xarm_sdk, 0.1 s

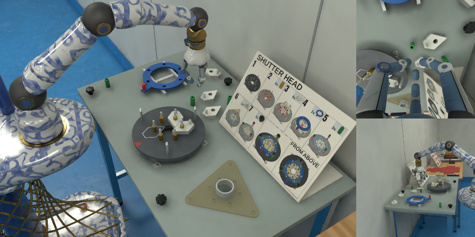R 631 32 130, -1 -1 -100, 90 -43 0, 21, tips 0 -19 146, 16 9 147, -16 9 147. Base. Camera 278 -1025 994, 18 70 -69, 96 -29 -4
arm.set_servo_cartesian([631.2, 32.2, 129.6, -179.7, 0.5, 64.8])
arm.set_gripper_position(128)
arm.move_thumb(0.0, -19.0, 146.4)
arm.move_index(16.2, 8.9, 146.6)
arm.move_middle(-16.2, 9.2, 146.7)
base.move(0.0, 0.0, 0.0)

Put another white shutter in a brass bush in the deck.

arm.set_servo_cartesian([646.3, 41.5, 126.3, -180.1, 0.2, 39.8])
arm.set_gripper_position(127)
arm.move_thumb(0.0, -19.1, 146.4)
arm.move_index(16.5, 8.9, 145.9)
arm.move_middle(-15.7, 9.1, 146.1)
base.move(0.0, -0.1, 0.0)
